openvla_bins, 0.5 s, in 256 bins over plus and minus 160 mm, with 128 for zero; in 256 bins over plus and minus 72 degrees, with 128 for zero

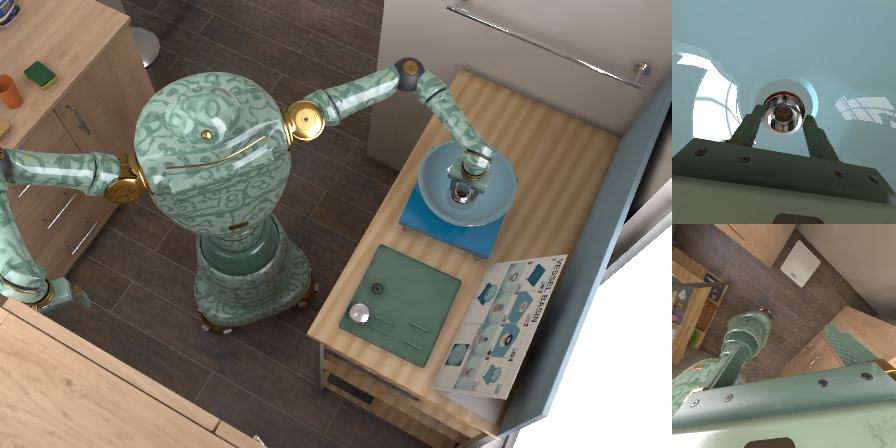R -630 200 1475, -2 42 91, -93 33 -17, 110. L 373 -95 1887, -2 41 91, 87 46 -19, 56. Base. Camera 1808, 2 -42 -91

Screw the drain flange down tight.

128 128 128 128 128 128 255 128 127 128 130 85 33 130 128 128 128
